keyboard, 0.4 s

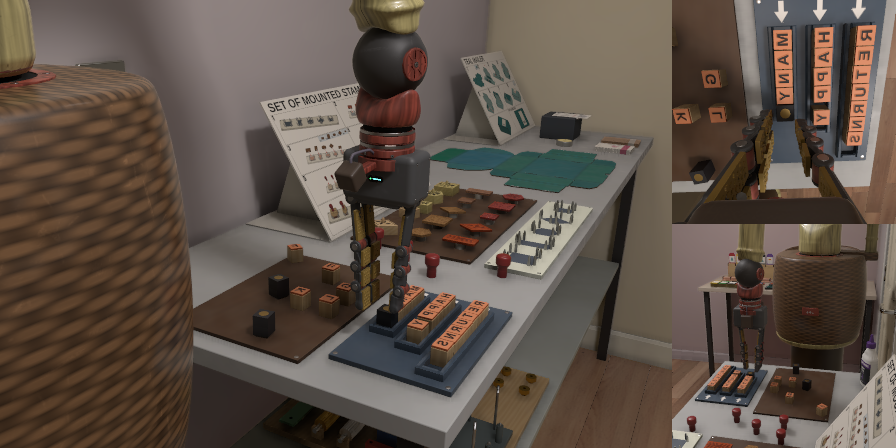R 60 336 738, 0 100 0, 86 0 -51, 26. Camera 395, 0 32 95, 100 -1 0

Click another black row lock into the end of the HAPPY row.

> a70 r13 s6 q4
